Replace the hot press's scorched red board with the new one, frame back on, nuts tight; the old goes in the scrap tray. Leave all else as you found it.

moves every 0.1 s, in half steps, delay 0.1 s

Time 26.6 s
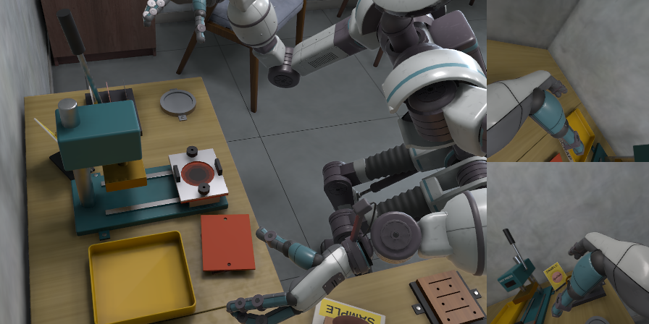C547 R472690541480541411404475510119t521486652i530630654m506630655e561773620 L522695366415535539531475592119t521513652i530370654m506370654e686640374

hold
R500498500 L500502500
R500494500e500492507
R500488500e502484511 Le500502493
R502484501e504478512 Le501502491
R502480501e504476512 Le500502488
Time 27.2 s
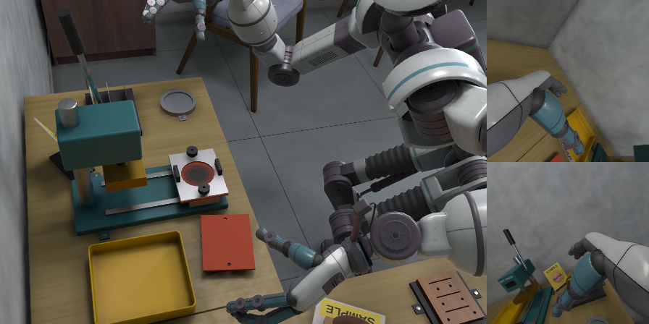C547 R472688541480541411404475510119t521486652i530630654m506630655e561770622 L522695366415536539531475592119t521513652i530370654m506370654e686640373

R500476500e504470512 Le500504488
R500470500e505464510 Le500502486
R501468498e505462510 L500502500e501502484
R501464498e504458509 Le499502483
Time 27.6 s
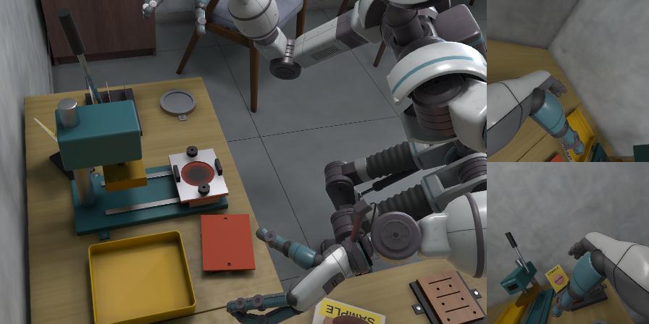C547 R472683542480541411404475510119t521486652i530630654m506630655e562764624 L522695366415535539531475592119t521513652i530370654m506370654e686641370

R500460500e504456509 Le498500485
R499456502e505452508 Le498498485
R499456502e505452508 Le498498485
R500454500e505450508 Le500498486
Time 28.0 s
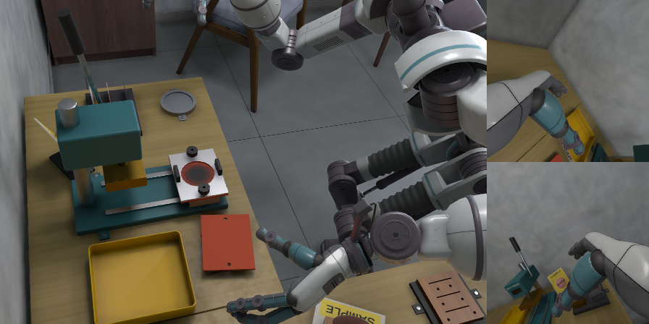C547 R472675541480541411404475510119t521486652i530630654m506630655e562754626 L522695366415535539531475592119t521513652i530370654m506370654e686641367

R500454500e504450509 Le497496486
R500452500e502448508 Le498494489
R500454500e502450508 Le498492489
R500452500e501450506 L500500500e498492489
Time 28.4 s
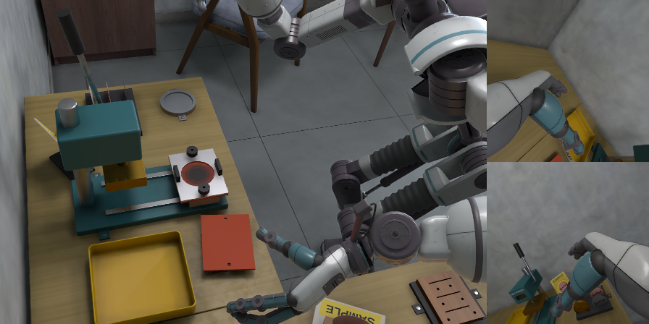C547 R472665542480541411404475510119t521486652i530630654m506630655e562743627 L522695366415535539531475592119t521513652i530370654m506370654e686640364

R500454500e503450507 Le496492491
R500454500e505450508 Le496490491
R500458500e507452507 Le496492491
R500460500e510454506 Le498496492
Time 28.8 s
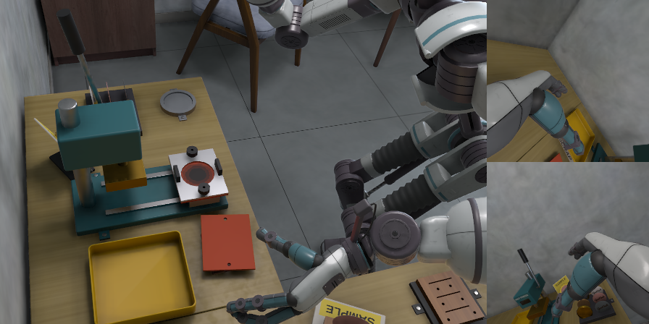C547 R473655541480541411404475510119t521486652i530630654m506630655e563733629 L521695366415535539531475592119t521513652i530370654m506370654e685639362

R500464500e511456505 Le502506494
R500468500e508462505 Le505512496
R500474500e507468504 L500500500e504514498
R500478500e506472506 L500498500e504510500
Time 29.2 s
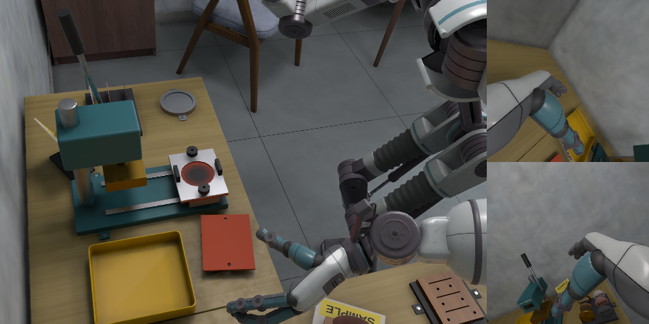C547 R472649541480541411404475510119t521486652i530630654m506630655e565725630 L522695366415535539531475592119t521513652i530370654m506370654e686641361

R500480500e504474505 Le504508500
R499486502e504482505
Re504488505
hold
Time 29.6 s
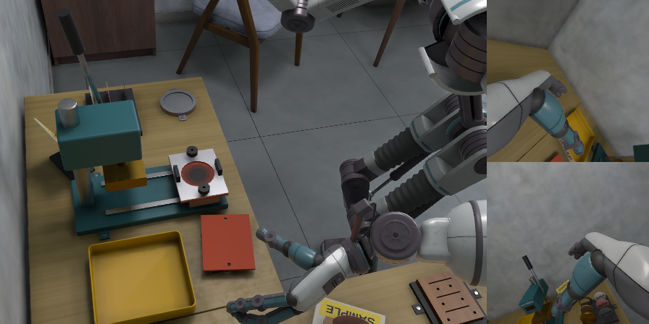C547 R472645542480541411404475510119t521486652i530630654m506630655e566721631 L521695366415536539531475592119t521513652i530370654m506370654e686642361

R498500499
hold
hold
hold
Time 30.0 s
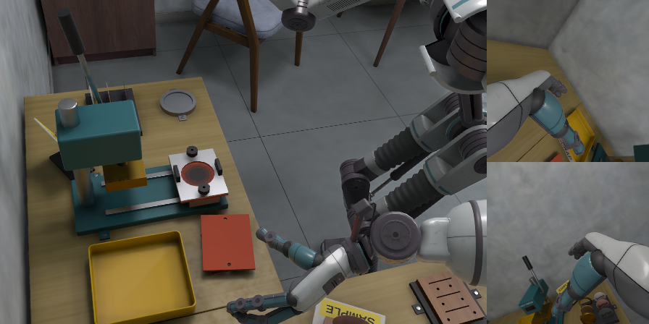C547 R472645541480541411404475510119t521486652i530630654m506630655e566721631 L521695366415536539531475592119t521513652i530370654m506370654e686642361

hold
hold
Li502500500m501500500
Li503500500m502500500
Li503500500m503500500
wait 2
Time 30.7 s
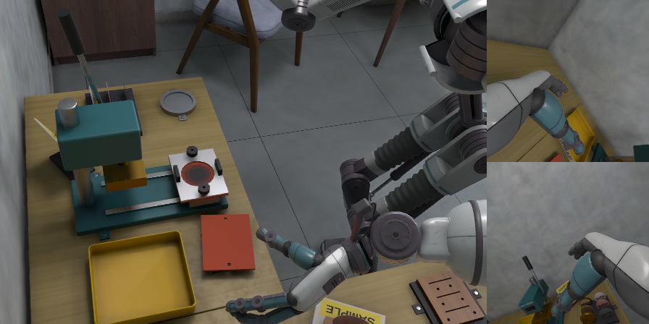C547 R472645541480541411404475510119t521486652i530630654m506630655e566721631 L521695366415536539531475592119t521514652i533371654m509370654e686642361

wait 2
L496500517495504497500t500499500i500504501m500501500e497502498
L491502537488510490500t500496501i500507501m500505500e487506494
L484504559481516485500t500493501i500510501m500508500e474500488
L478504571477520480500t500490501i501510500m500510500e461492482
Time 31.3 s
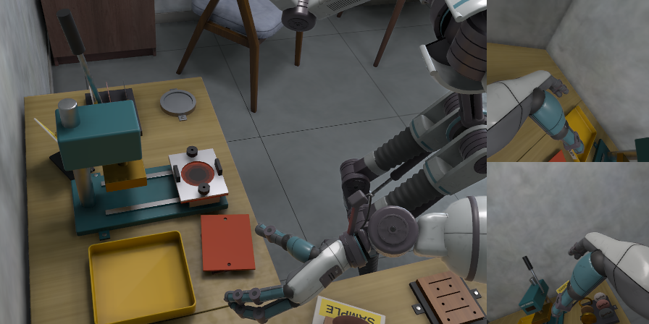C547 R472645541480541411404475510119t521486652i530630654m506630655e566721631 L520696372419543541535480591113t522510653i533378655m509374654e684643360

L477506578473524478500t500489501i501510500m500511500
L475502579473524478500t500489500i500510500m500511500
L477506580473524478500t500489500i500511500m500511500
L476506582473522478500t500489500i500511500m500511500
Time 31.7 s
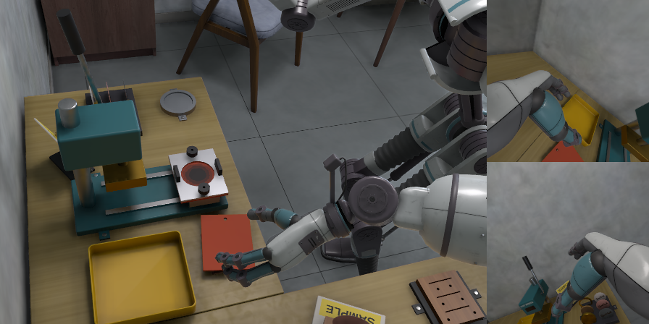C547 R472645541480541411404475510119t521486652i530630654m506630655e566721631 L516698388434562542547490588086t522496653i534391655m509388654e672638355

L476506582473522478500t500489500i500511500m500511500
L475504579473524478500t500490500i500510500m500511500
L476506582473524478500t500491500i500505500m500511500
L476506582473524478500t500491500i500505500m500505500
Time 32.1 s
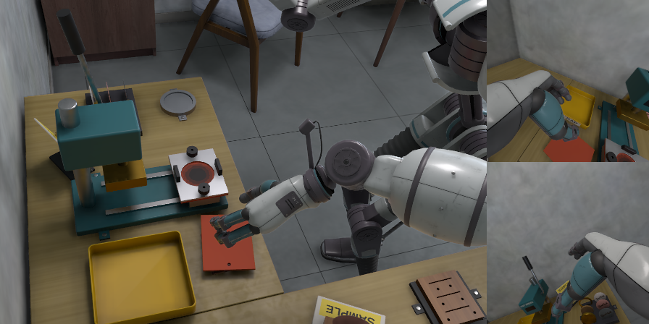C547 R472645541480541411404475510119t521486652i530630654m506630655e566721631 L512700404451578538560498580060t522483653i534404655m509402655e655636351

L476506582475522479500t500498500m500505500
L474506581475522479500t500497500
L475506579475522479500i500502500m500502500
L477506578475522479500t500491499i500505499m500504499
